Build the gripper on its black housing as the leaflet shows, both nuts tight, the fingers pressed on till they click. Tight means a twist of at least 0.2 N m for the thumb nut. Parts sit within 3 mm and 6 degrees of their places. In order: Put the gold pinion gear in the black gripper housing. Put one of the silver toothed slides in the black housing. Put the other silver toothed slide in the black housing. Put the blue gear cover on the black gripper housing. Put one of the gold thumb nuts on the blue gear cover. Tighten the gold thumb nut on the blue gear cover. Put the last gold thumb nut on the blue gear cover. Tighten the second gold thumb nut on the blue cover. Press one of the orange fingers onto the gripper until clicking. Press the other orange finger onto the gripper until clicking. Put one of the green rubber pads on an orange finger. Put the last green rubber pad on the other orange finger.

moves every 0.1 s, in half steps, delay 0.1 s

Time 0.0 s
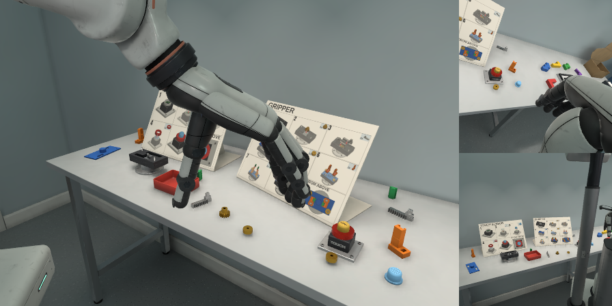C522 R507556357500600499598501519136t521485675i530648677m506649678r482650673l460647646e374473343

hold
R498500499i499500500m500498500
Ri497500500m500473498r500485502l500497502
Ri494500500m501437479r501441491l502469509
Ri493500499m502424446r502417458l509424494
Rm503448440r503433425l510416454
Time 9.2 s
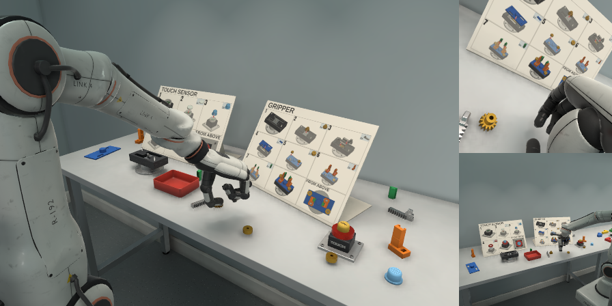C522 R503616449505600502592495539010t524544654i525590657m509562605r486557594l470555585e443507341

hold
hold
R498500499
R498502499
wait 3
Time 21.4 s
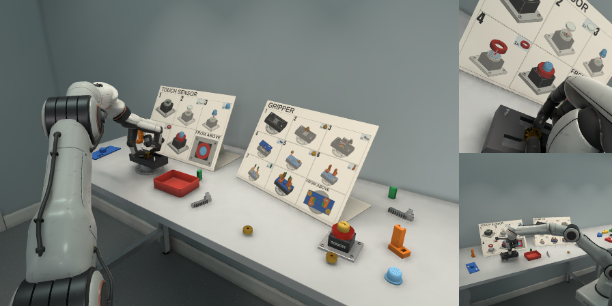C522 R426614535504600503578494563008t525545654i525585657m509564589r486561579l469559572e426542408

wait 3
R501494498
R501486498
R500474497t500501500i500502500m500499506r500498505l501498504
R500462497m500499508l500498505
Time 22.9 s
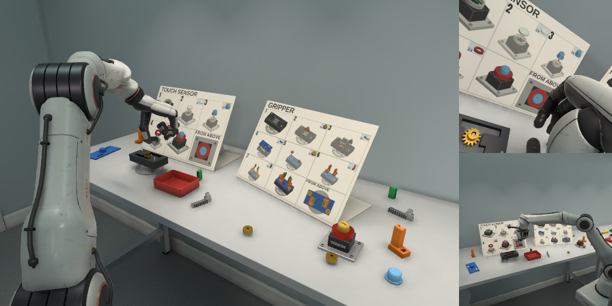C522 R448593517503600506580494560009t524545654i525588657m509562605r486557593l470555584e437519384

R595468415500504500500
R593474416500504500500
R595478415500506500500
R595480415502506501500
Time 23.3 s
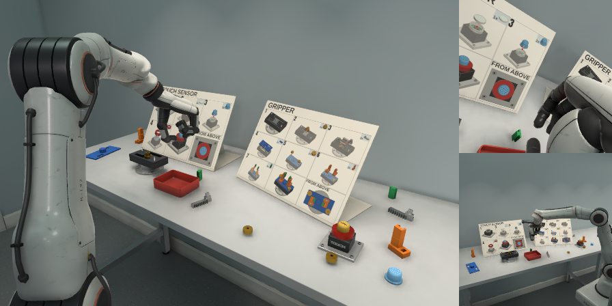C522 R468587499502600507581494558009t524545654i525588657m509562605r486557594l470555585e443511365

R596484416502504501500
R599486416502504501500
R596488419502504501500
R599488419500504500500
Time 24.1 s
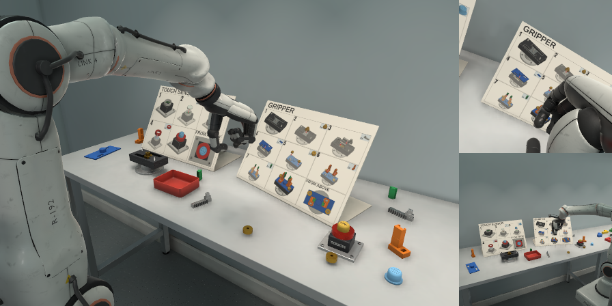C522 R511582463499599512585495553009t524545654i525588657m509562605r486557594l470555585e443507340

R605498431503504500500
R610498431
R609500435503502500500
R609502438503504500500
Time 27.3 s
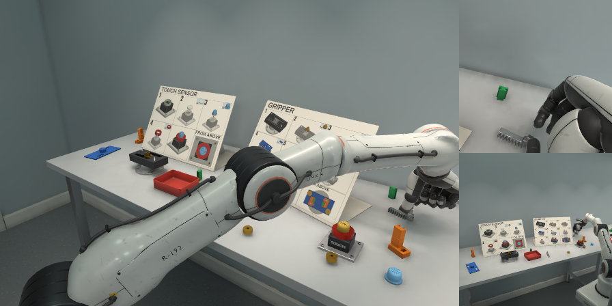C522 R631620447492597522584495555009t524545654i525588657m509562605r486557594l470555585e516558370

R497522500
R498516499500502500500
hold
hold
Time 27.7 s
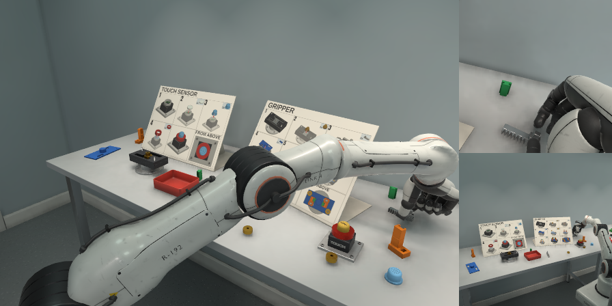C522 R631625448492597522584495554009t524545654i525588657m509562605r486557594l470555585e516558371

R497496500
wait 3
R497498500
R496498502
hold
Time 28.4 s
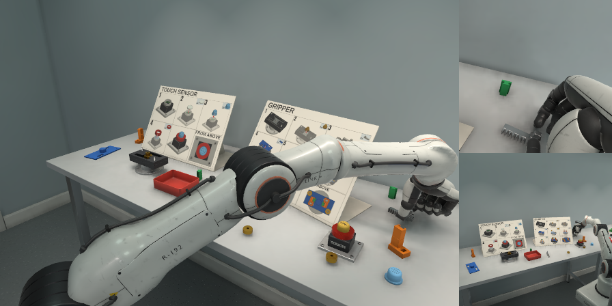C522 R631625448492597522584495554009t524545654i525588657m509562605r486557594l470555585e516558371

hold
hold
Rt500504500i500495500
Rt500505500
Ri500495500
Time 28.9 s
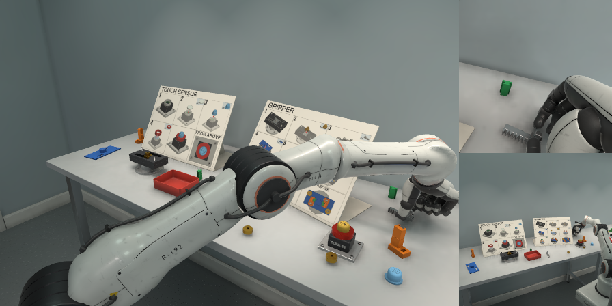C522 R631625448492597522584495554004t524548654i525584657m509562605r486557594l470555585e516558371

Rt500503501i500495500
Ri501495500
Rt500503500i501494500
Rt500504500i501494500
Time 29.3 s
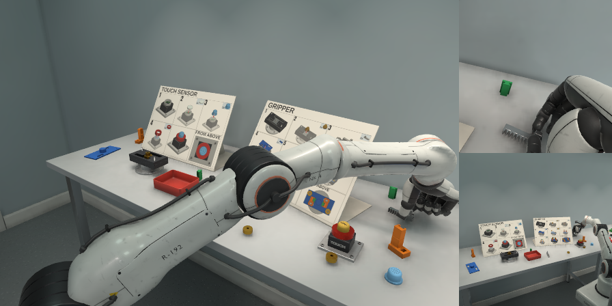C522 R631625448492597522584495554000t524551655i526579657m509562605r486557594l470555585e516558371

Rt500501499i500498499
Rt501507496i501494496m500500497r500500497l501500497
Rt502512493i502489492m500499495r500500496
Rt502515492i503487491r500500496l501501496
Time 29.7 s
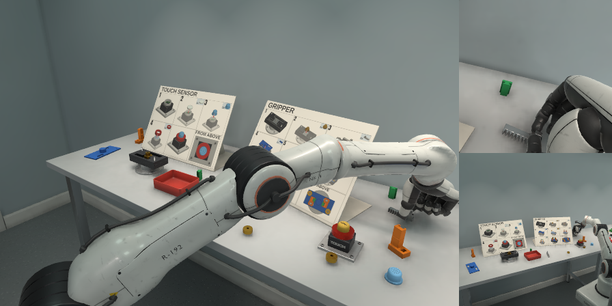C522 R631625448492597522584495554000t524552655i526577657m509562602r486557591l470556582e516558371

Ri503487492m500500495r500500496l501501496
R497492497t502516493i502486492m500500495r500500496
R498484496m500500496r500500496l500501497
R497472495500500497500m500500496r499501496l500501497
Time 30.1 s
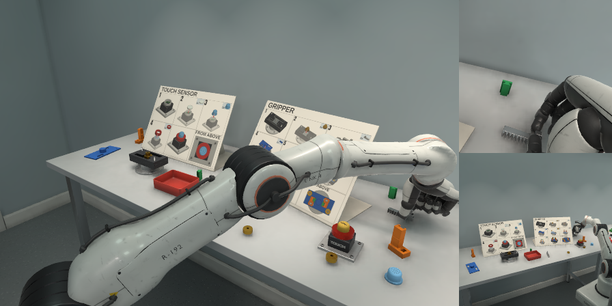C522 R631624448492597522584495554000t523552655i526578657m509562596r486557586l470557578e516557371

R497458497t503516492i503485491m500500496r499501496l500501497
R496454499m500500496r500501496l500501497
R497472497m500501497r500501497l500501497
hold
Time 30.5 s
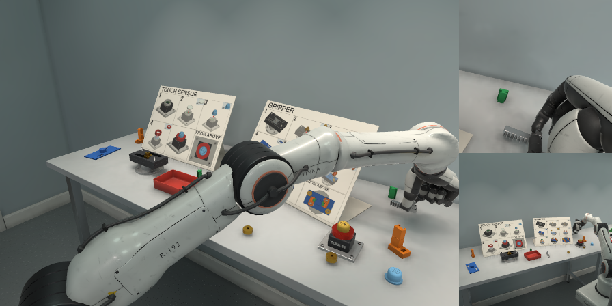C522 R631617447493597522584494554000t523552655i526578657m509562591r486558581l469558574e515555370

Rm500502498r499502498l500501498
hold
R494490495500498500500
R481472482500496500500r500502499
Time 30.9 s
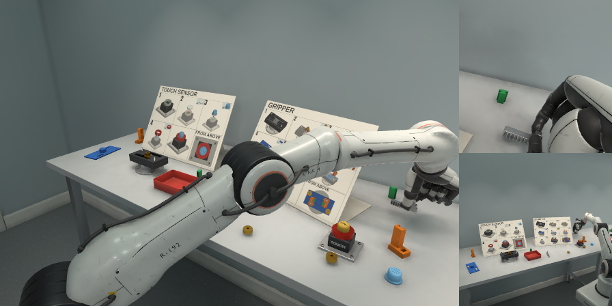C522 R631617447493597521584494554000t523552655i526578657m509564589r486560580l469559572e515555370

R465452463500496500500
R450436448501494498500
R438432440502492501500
R432434438500490503500
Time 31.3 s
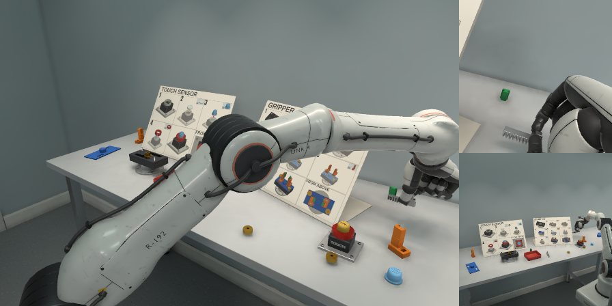C522 R621605437493597522581493558000t523552655i526578657m509564589r486561579l469559572e505538363

R422436440499490504500
R416440445499490504500
R409448456499490504500
R402456468499490504500
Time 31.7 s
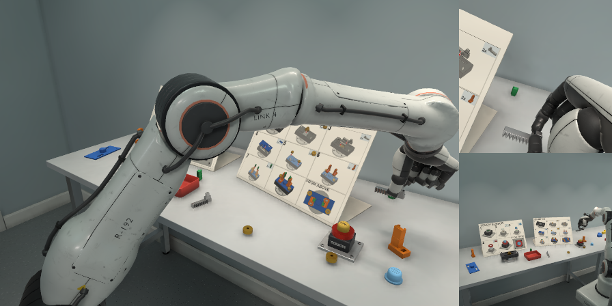C522 R604593426491597522578493563000t523552655i526578657m509564589r486561579l469559572e489522354

R397466487499490504500
R391476508499490504500
R400486526499492504500
R423494532
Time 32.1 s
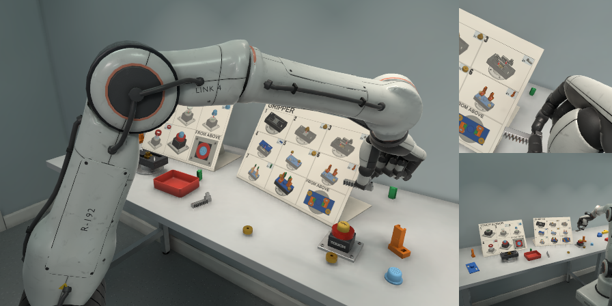C522 R582587427489597522574493567000t523552655i526578657m509564589r486561579l469559572e472513350

R453498526499496504500
R477498515
R492498504
Rt504515492
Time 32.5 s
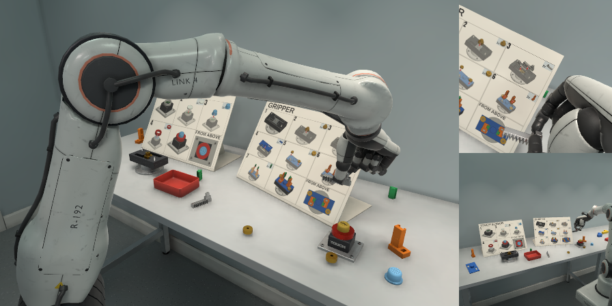C522 R575587430487597522573494568000t523552655i526578657m509564589r486561579l469559572e468512350

R498498499500500503500
hold
hold
B500501500
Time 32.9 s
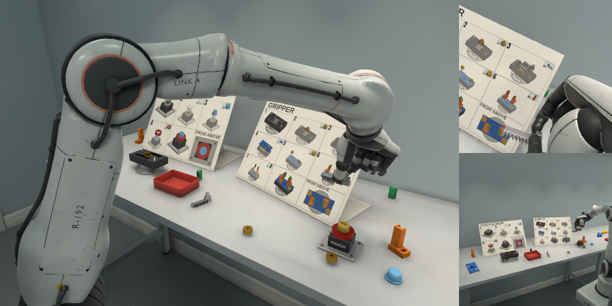C522 R575587430486597522573495568000t523552655i526577657m509564589r486561579l469559572e469512350

B501506500
B502515500
B503524500
B505532500
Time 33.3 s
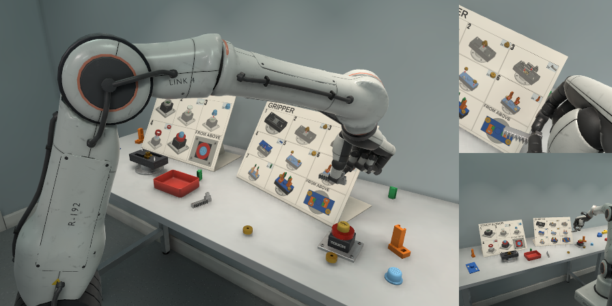C522 R571588434486597522573495568000t523552655i526577657m509564589r486561579l469559572e464512354

B506539500
B506545500
B507552500
B508558500
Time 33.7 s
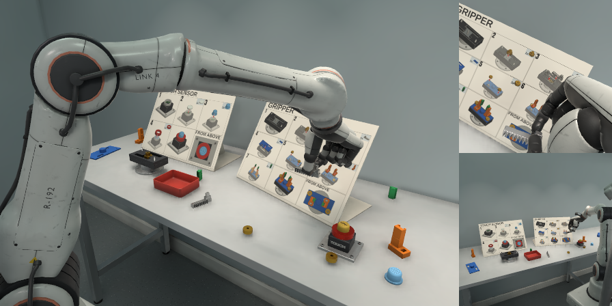C522 R555587446486597522573495568000t523552655i526577657m509564589r486561579l469559572e449512366

B509562500
R497498500 B509565500
B509567500
B510569499
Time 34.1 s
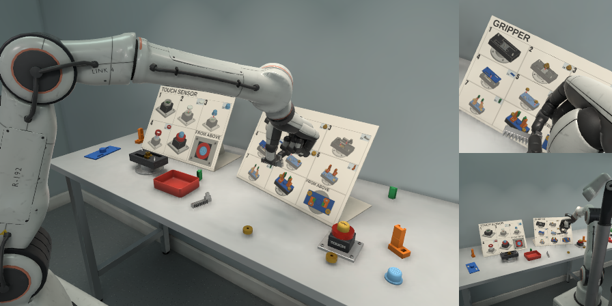C522 R532588463486597522573495568000t523552655i526577657m509564589r486561579l469559572e426512383

B510568499
B510568500
B509567500
B509564500
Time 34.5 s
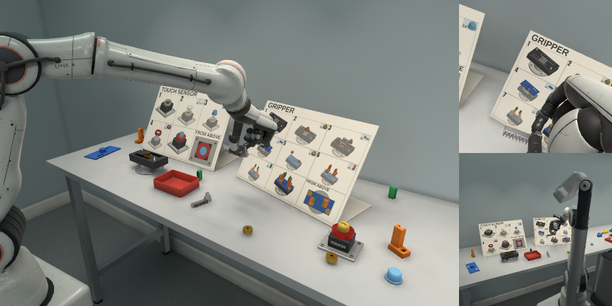C522 R508588482486597522573495568000t524552655i526577657m509564589r486561579l469559572e402512402

B508558500
B508555500
B507549500
B506541500
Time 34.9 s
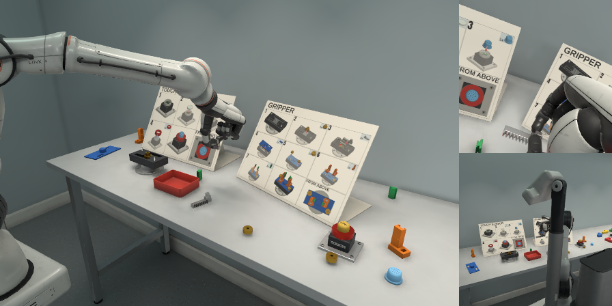C522 R489587496486597522573495568000t524552655i526577657m509564589r486561579l469559572e383512416

B504534500
B503525500
B503518500
B502509500
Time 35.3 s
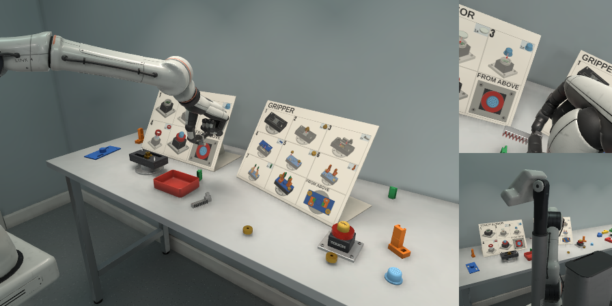C522 R479587504487597522573495568000t524552655i526577657m509564589r486561579l469559572e373512424

hold
hold
Rt505516492
hold
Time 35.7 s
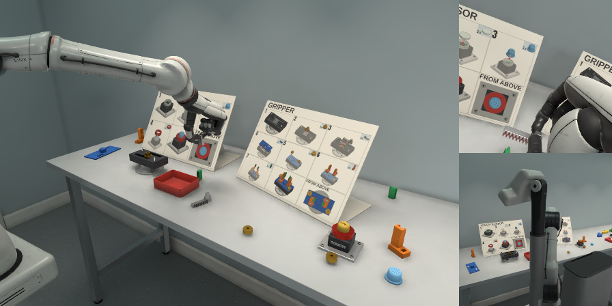C522 R479588504486597522573495568000t524552655i526577657m509564589r486561579l469559572e373512424

hold
R479502516
R455506538502498501500
R433508559502496501500
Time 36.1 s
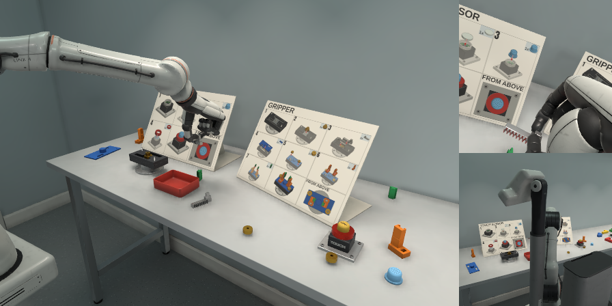C522 R475588508486596522573495568000t525552655i526577657m509564589r486561579l469559572e371511424

R419510568500496500500
R411516572502496501500
R408522569500494503500
R409532562500492503500
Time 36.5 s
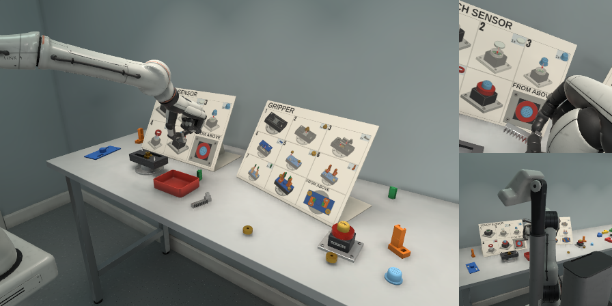C522 R456592524484596521570496571000t525552655i526577657m509564589r486561579l469559572e364510425

R413540555502492501500
R424544541503494503500
R439544530503496503500
R457538517502496501500
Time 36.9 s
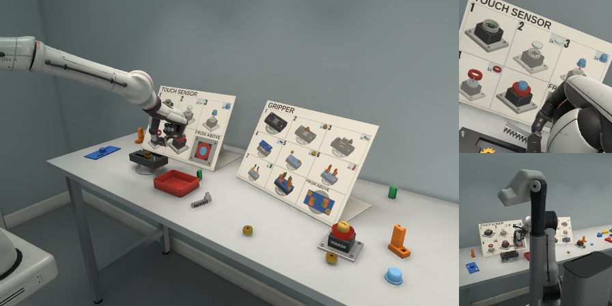C522 R440602534482596521567496574000t525552655i526577657m509564589r486561579l469559572e360509426

R472526508
R487512503
hold
R498498499
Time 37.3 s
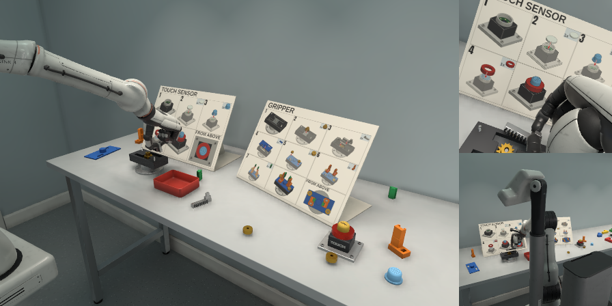C522 R436606535482596521566496575000t525552655i526577657m509564589r486561579l469559572e360509426

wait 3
R501498498
R503498497
hold
hold
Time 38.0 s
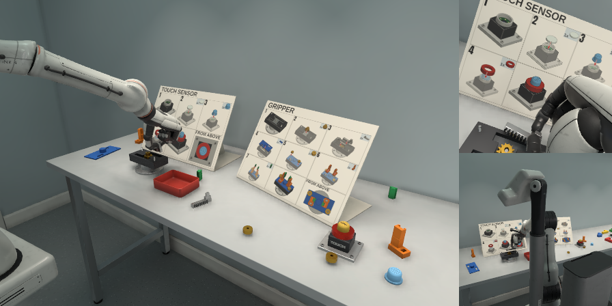C522 R437606535482596521566496575000t525552655i526577657m509564589r486561579l469559572e360509426

Rt502516492
hold
R496500499500496500500
R493500499500492503500
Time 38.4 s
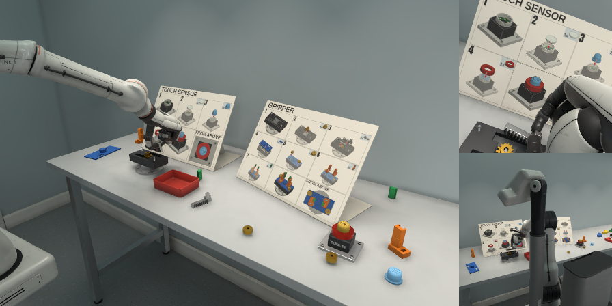C522 R436606535482596521566496575000t525552655i526577657m509564589r486561579l469559572e360509426

R493502499500488503500
R494502501500486503500
R496504502499486502500
R497506500497488503500
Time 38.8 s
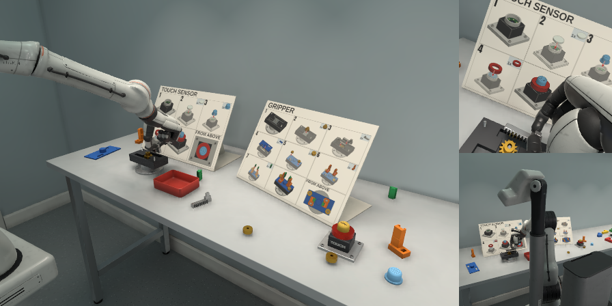C522 R435607535478596519559497581000t525552655i526577657m509564589r486561579l469559572e363510428

R498508499499492504500
R501508498502496501500
R500506497
R498508499500500500500
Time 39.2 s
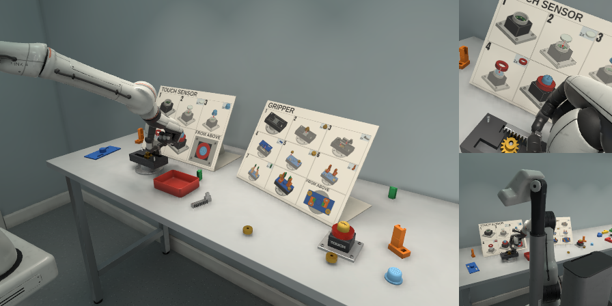C522 R435609535476596517554499584000t525552655i526577657m509564589r486561579l469559572e365511430

R498508499
R498508499
R500508497
R500508497
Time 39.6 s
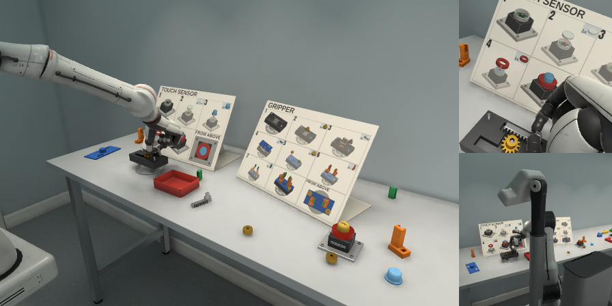C522 R435611535476596517555499584000t525552655i526577657m509564589r486561579l469559572e365511430

R498508499
R498508499
R498504499
hold
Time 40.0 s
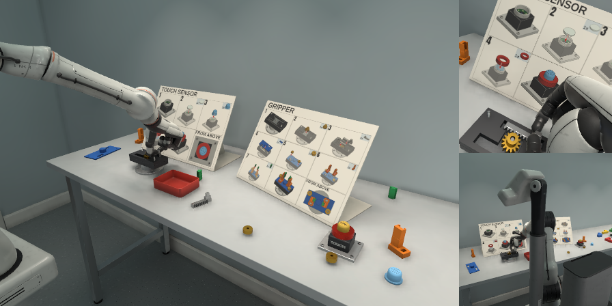C522 R435613535476596517555499584000t525552655i526577657m509564589r486561579l469559572e366511431

hold
Rt501508496i502492496
Rt500501500i500499500
Rt500499500i500501500
R500500497t500498500i499502500
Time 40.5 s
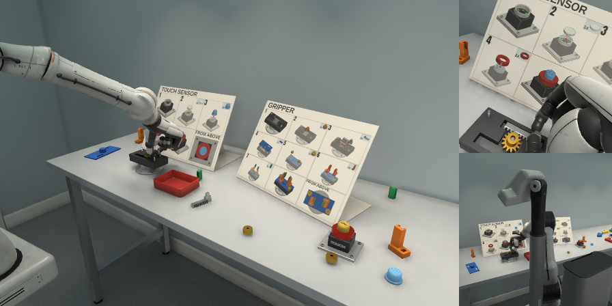C522 R435613535476596517555499584000t525552656i526577657m509564589r486561579l469559572e366511431

Rt500497500i500503500
Rt500497500i500503500
R498498499t499497499i499506499m500499506r500498505l501498505
Rt499499499m500499508l500498504
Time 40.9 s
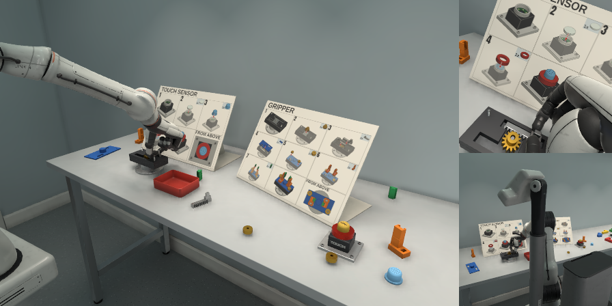C522 R435614535476596517555499584003t525548655i526581657m509564589r486561579l469559572e366511431

Rm499500508r500497509l501497508
Rm499499508r500499506l500499505
R500494500m500499507r500500505l500500504
R500486500m500499505r500500503l501500502
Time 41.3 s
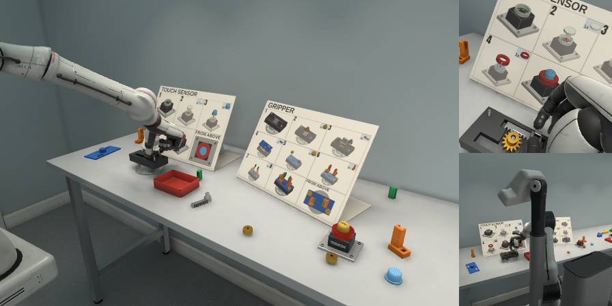C522 R435614535476596517555499584005t524548655i525586657m509562601r486558589l469556580e366511431

R498478499i500499500m500500503r500500503l501500502
R498470499l501500502
R498468493r500499502l500500502
R497468485
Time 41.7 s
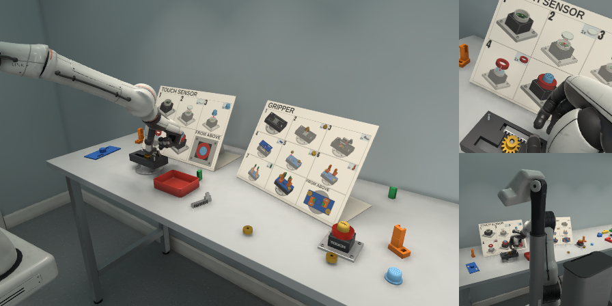C522 R435609535476596517555499584005t524548655i525586657m509561604r486558592l470556583e364511429

R498474483r500499501l501499501
Rl501499501
R500496497
hold
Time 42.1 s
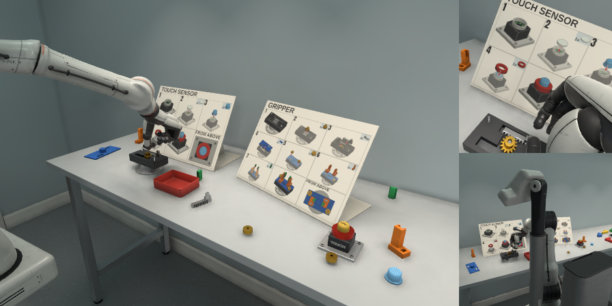C522 R434605533476596517555499584005t524548655i525586657m509561604r486557594l470555585e362510427

hold
R515482482498502499500t500494500i499505500
R533462460498506496500t500492500i499508500
R557450435498510493500m500500501
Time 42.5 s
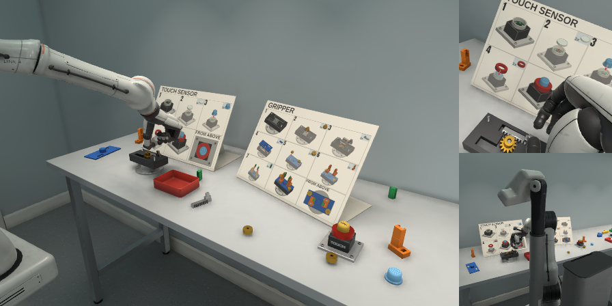C522 R437602531477596517556499583010t524544655i525589657m509562605r486557594l470555585e361509425

R571454418496512492500
R583466407495512491500
R584478406491512489500
R587490406491512489500
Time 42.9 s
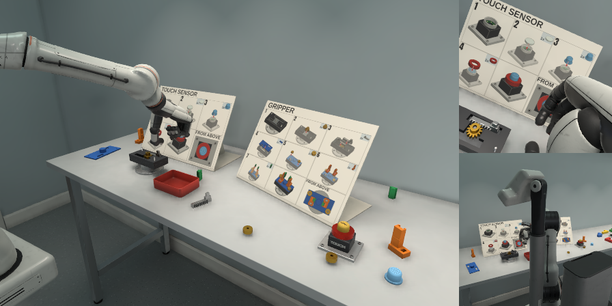C522 R453594513485598516563497578017t524540655i524594657m509561605r486557594l470555585e360509421

R585500407492512488500
R584514406490512487500
R582526405489512485500
R577542411489514488500
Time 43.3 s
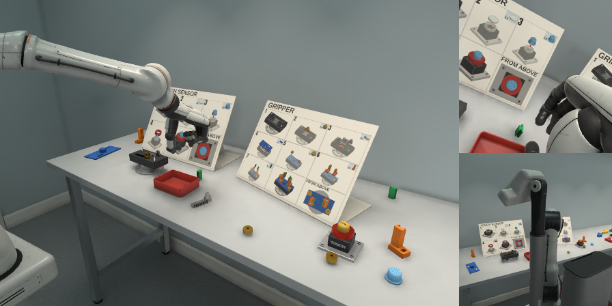C522 R472595492494599511569496572017t524540655i524594657m509561605r486557594l470555585e363509419

R572556414489518488500
R553564430491518489500
R535566446492516491500
R518558466494512495500
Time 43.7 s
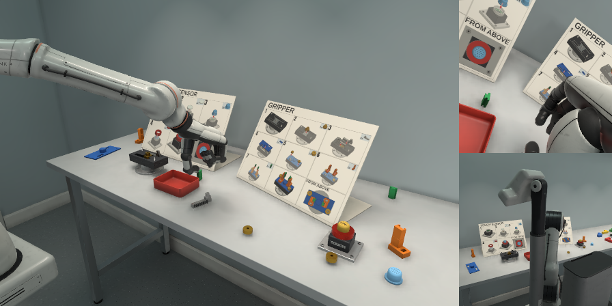C522 R485607475501600506577495564017t524540655i524594657m509561605r486557594l470555585e369510419

R507542482495508496500
R499522494
hold
hold
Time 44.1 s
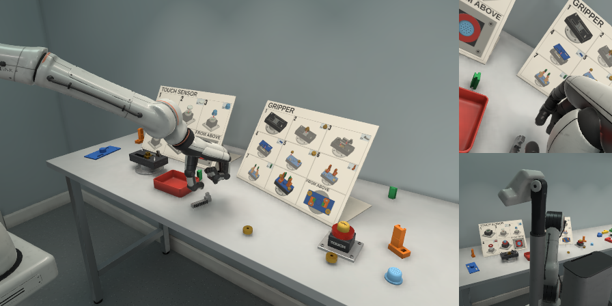C522 R487615471503600503580495560017t524540655i524594657m509561605r486557594l470555585e370511420

hold
R497514503500504500500
R495530506500506497500
R495536506500506497500
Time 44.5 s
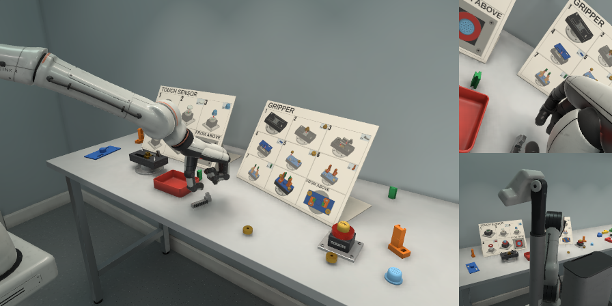C522 R487617472504600503581495559017t524540655i524594657m509561605r486557594l470555585e370511420

R497532503500506500500
R500524500500504500500
R498520499
hold
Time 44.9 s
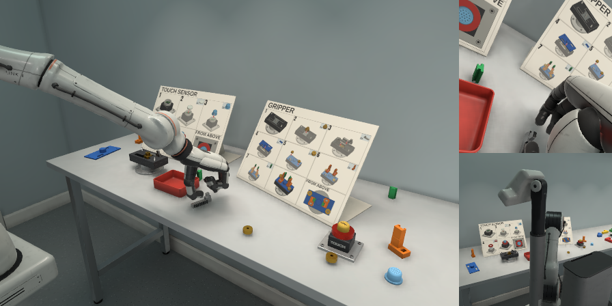C522 R487624472505600503583495556017t524540655i524594657m509561605r486557594l470555585e372512421

R498502499
hold
hold
Rt500507500i501495500
hold
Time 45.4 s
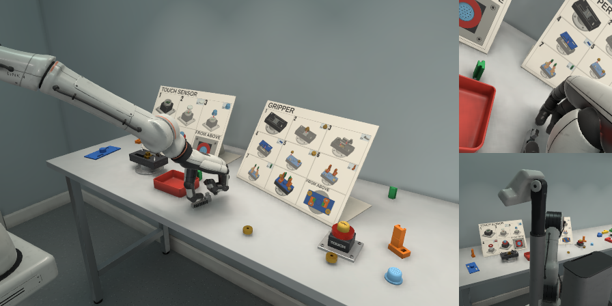C522 R487625472505600503583495556015t524541655i524593657m509561605r486557594l470555585e373512421

Ri501495500
Ri500495500
Ri500495500
Rt500501500i500494500
